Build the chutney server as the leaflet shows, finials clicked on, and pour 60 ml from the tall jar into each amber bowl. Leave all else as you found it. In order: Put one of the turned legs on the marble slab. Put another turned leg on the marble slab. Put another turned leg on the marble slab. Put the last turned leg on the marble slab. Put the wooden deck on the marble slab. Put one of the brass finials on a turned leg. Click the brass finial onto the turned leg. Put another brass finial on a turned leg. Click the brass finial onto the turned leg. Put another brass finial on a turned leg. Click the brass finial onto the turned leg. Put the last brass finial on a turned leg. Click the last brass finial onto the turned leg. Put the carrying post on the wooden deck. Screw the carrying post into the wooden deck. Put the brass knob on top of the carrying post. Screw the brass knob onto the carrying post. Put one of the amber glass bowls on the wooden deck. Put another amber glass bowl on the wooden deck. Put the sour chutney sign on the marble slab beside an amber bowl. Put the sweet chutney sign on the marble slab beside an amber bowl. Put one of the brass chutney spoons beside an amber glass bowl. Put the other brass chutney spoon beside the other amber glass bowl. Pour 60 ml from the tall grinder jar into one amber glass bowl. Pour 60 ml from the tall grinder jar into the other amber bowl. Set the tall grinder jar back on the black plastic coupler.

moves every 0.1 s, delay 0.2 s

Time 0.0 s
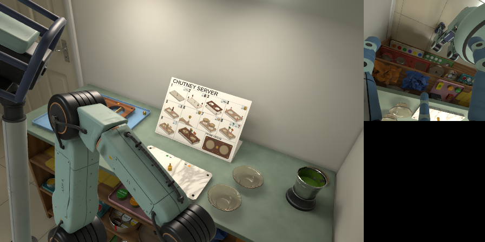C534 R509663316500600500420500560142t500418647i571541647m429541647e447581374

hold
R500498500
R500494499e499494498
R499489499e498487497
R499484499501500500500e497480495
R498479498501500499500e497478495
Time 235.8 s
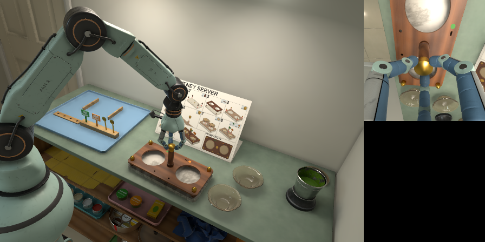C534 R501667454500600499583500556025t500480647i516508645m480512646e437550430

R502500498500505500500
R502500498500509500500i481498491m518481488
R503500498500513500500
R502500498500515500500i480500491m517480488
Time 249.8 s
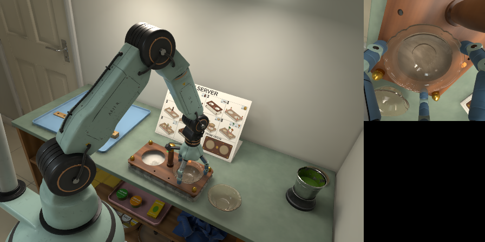C534 R521690443500600500553500585121t500429647i559533647m441533647e482553416

hold
hold
Rt500510501i488493501m512492501
Rt500503501i497498501m504498501
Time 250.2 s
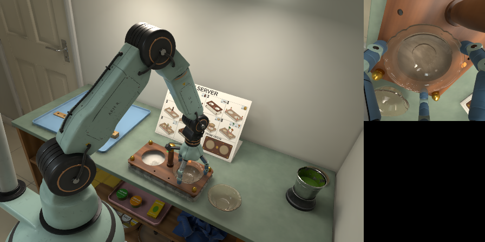C534 R521690443500600500553500585121t500429647i559533647m441533647e482553416

Rt500499500i501501500m499501500
Rt500497500i503502500m497502500
Rt500495500i504503500m496503500
Rt500488499i511507500m488507500
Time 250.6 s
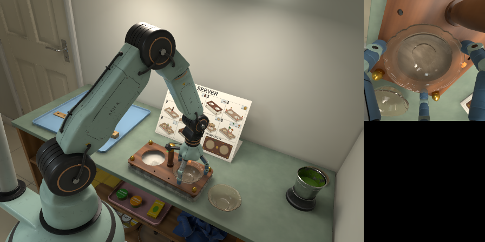C534 R521690443500600500553500585125t500427647i561534647m439534647e482553416

Rt500491500
Rt500495500i506504500m494504500
Rt500501500m500501500
Ri499500500
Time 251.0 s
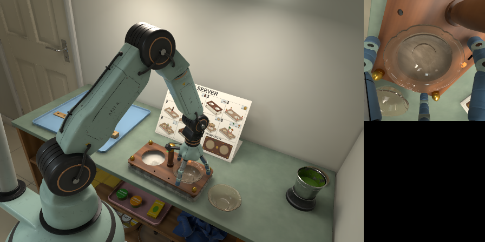C534 R521690443500600500553500585142t500417647i572541647m428541647e482553416

R500499500
R500493500
R500486500
R500482499
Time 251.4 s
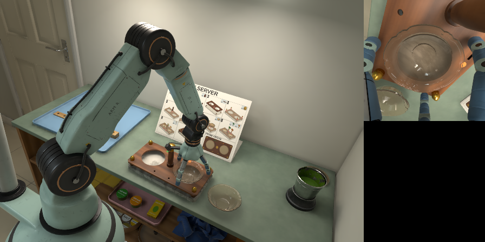C534 R521688443500600500553500585142t500418647i571541647m429541647e482553416

R503481497500501500500
R513480489500503500500
R525480480500506500500
R534484472500508500500
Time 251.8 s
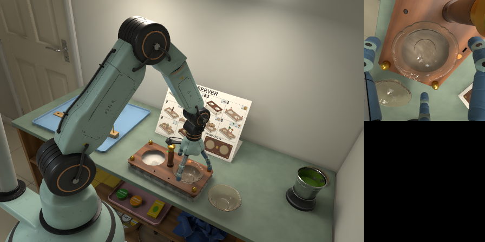C534 R523680440500600500554500584142t500418647i571541647m429541647e479548412

R538490468500509500500
R541495466499509500500
R541498466499509500500
R540501467500509499500
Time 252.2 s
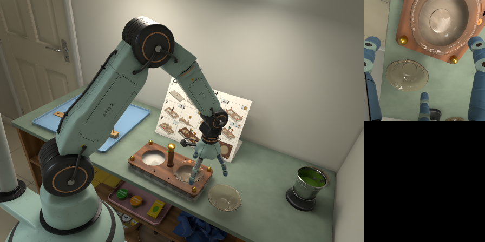C534 R541675425500600500566500575142t500418647i571541647m429541647e484548404

R535505471500508499500
R525508479499506499500
R514508488
R506505495
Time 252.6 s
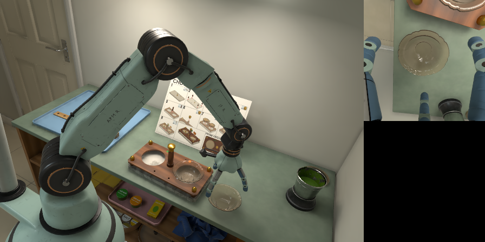C534 R553677413500600500574500568142t500418647i571541647m429541647e493553399

R502501499500500500500
R500500500
hold
R500502501
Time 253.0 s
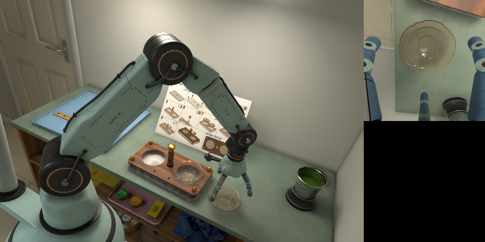C534 R554678413500600500574500568142t500418647i571541647m429541647e494554398

R500507502
R500513502
R500520503
R501523503
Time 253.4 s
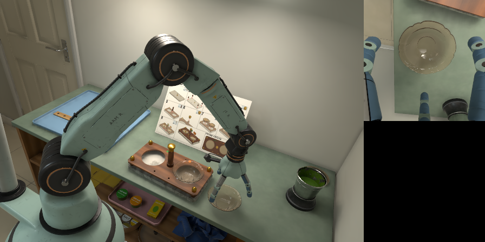C534 R554682413500600500574500568142t500418647i571541647m429541647e496556399

R501523503
R501520502
R500516501
R499513500
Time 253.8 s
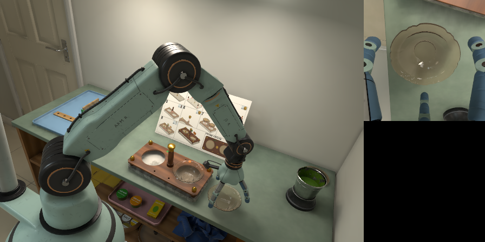C534 R555691414500600500574500568142t500418647i571541647m429541647e500561401

R500506500
hold
R500500500
hold
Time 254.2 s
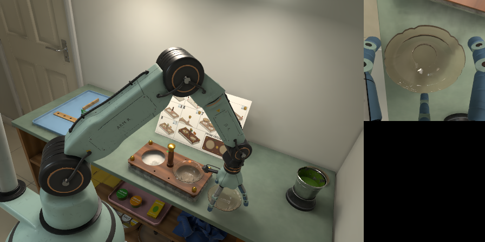C534 R555694414500600500574500568142t500418647i571541647m429541647e502563402

Rt500505500i496498500m504497500
hold
Rt500505500
Rt500504500i497498499m503499499
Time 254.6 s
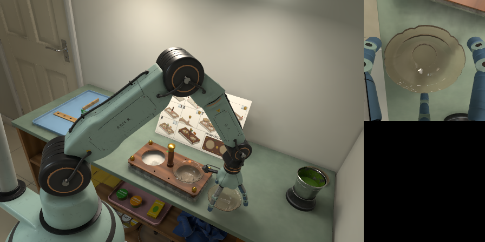C534 R555694414500600500574500568140t500422647i568539647m433539647e502563402

Ri497498499m503499499
Rt500503500i497498500m503498500
Rt500502500i496497500m504498500
Rt500503500i495497500m504498500
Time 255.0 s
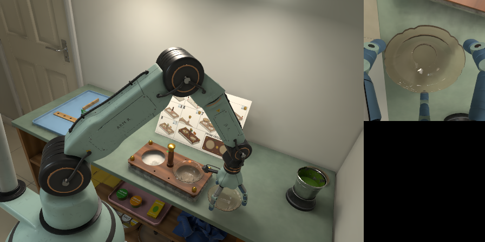C534 R555694414500600500574500568131t500426647i564537646m436537647e502563402

Rm504498500
Rt500503500i500501500m503498500
Rt500499500i498499500m501499500
Rt500505502i490494502m508495502
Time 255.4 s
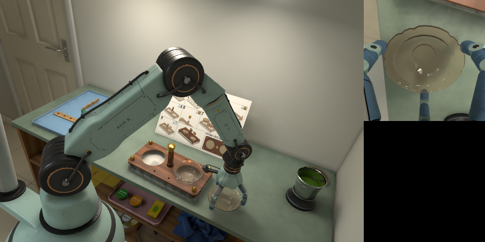C534 R555694414500600500574500568125t500429647i561535646m440535647e502563402

Rt500511502i482489502m516491502
Rt500515502i480488502m519489502
R500498500
R500491500
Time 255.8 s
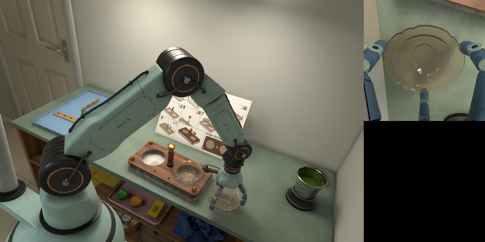C534 R555694414500600500574500568121t500430647i559534647m441534647e502563402

R500482500
R500472500
R500463500
R500454500
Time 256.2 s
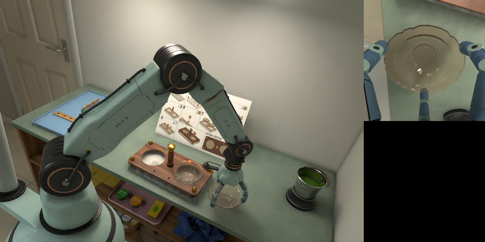C534 R555687414500600500574500568121t500430647i559534647m441534647e499559401

R500450500
R500448500
R499447499
R494448494500499500500
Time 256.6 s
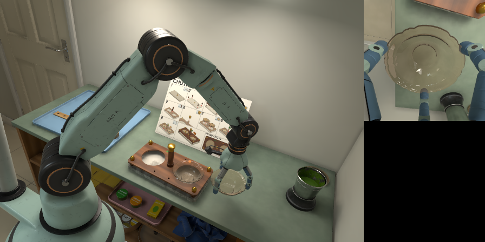C534 R555663414500600500574500568121t500430647i559534647m441534647e489549397

R489451490500497500500i482488501
R482453490500495501500
R476454493500493501500
R471456498500492500500
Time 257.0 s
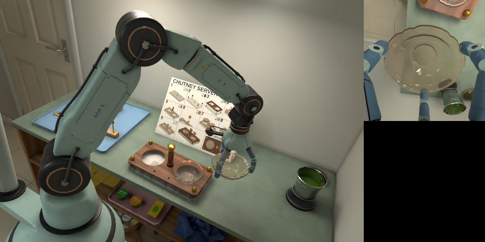C534 R549642411500600500570500572121t500430647i559534647m441533647e476540392

R467458502499492500500
R463462507499491501500
R460466511500491501500
R458471516500491501500
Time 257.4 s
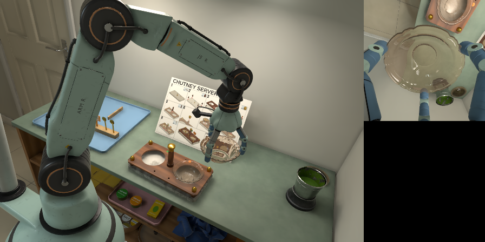C534 R536626412501600500561500579121t500430647i558533647m441533647e458532388

R456476519500491501500
R456483523500491501500
R455489526500491501500i482487502m518491502
R455496529500491501500
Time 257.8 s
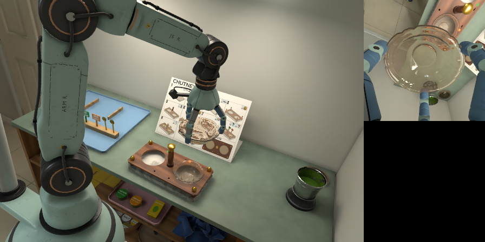C534 R515615422500600500549500587121t500430647i558533647m441533647e443528384

R457503531500491500500
R459511532501491500500
R461519533501491501500
R466527533500491501500
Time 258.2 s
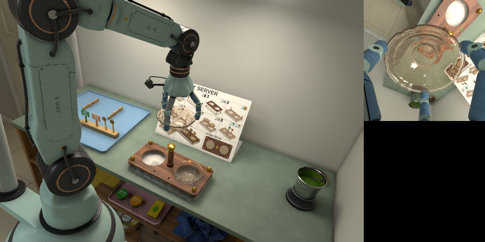C534 R499617433501600500539500592121t500430647i560533647m442534647e436528380

R471533532500491501500
R475539530501491501500
R480543527501491501500m516490501
R484546525501491501500
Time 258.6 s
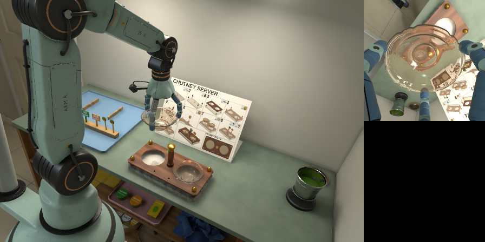C534 R487630447501600499526501597121t500430647i560533647m442534647e440528385

R488549523501491501500
R492550521501491500500
R495551519501491500500
R498552516501492500500
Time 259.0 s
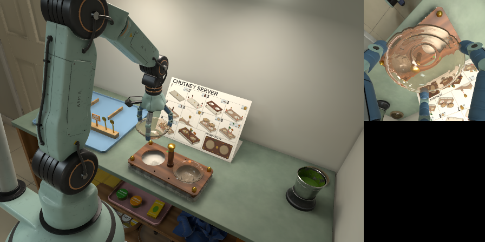C534 R482650457500600500513500599121t500429647i560533647m442533647e448532399

R500551514501492500500
R502549513500493500500
R503543510500496500500
R502534506501498500500
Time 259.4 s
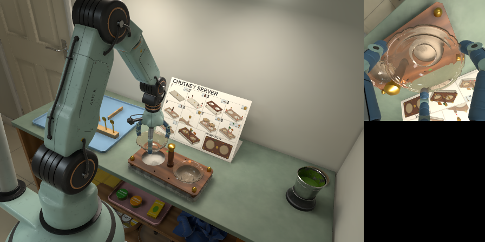C534 R482675464500600499500501600121t500429647i559533647m442533647e456541417

R502526503501499500500
R501518501i481489501m515490501
R500514500
R500507500
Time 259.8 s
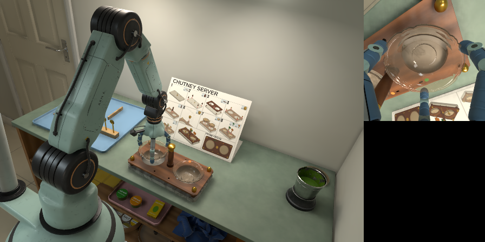C534 R483685465500600500499500600121t500429647i559533647m442533647e461548425

hold
R500499500
hold
R500500500
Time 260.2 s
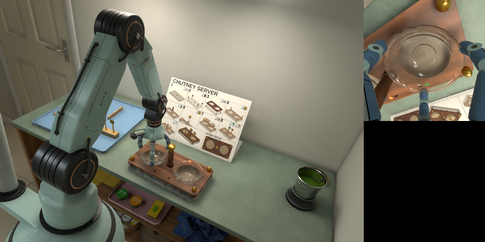C534 R483686465500600500499500600121t500429647i559533647m441533647e461549427

R500502500
R500504500t501514502i483488502m517490502
R500505501
R500506501
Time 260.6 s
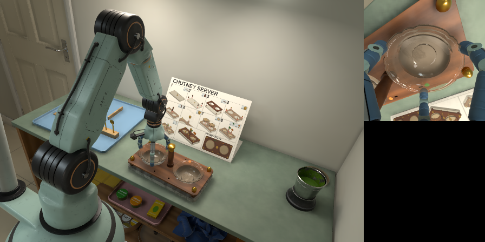C534 R483688465500600500499500600121t500429647i559533647m442533647e462549427

R500506500
R500505499
hold
R500499500
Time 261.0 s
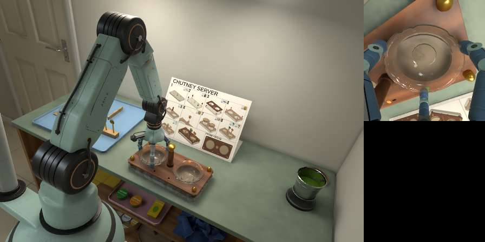C534 R483690465500600500499500600121t500429647i559533647m442533647e462551429

hold
hold
hold
hold
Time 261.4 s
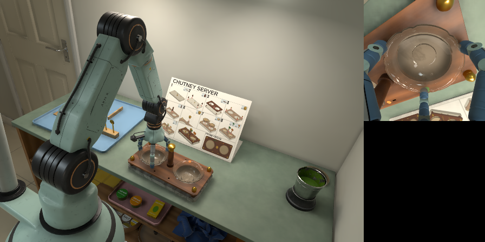C534 R483690465500600500499500600121t500429647i559533647m442533647e462551429

hold
R500500500t501509501i488492501m510494501
Rt500502501i497498501m502498501
Rt500498500i501501500m499501500
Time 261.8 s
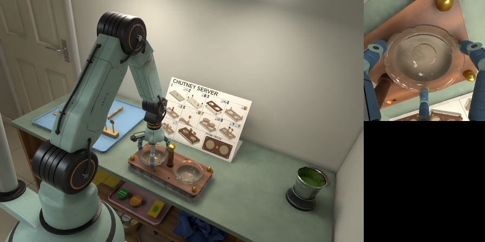C534 R483690465500600500499500600121t500429647i559533647m442533647e462551429

Rt500497500i503502500m497502500
Rt500494500i506503500m495503500
Rt500489499i512508499m488507499
Rt500492500i509506500m490506500
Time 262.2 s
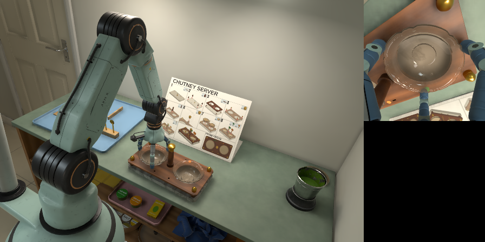C534 R483690465500600500499500600132t500423647i564535647m437535647e462551429

Rt500496500i505504500
Rt500501500m499501500
Ri499500500
R500498500
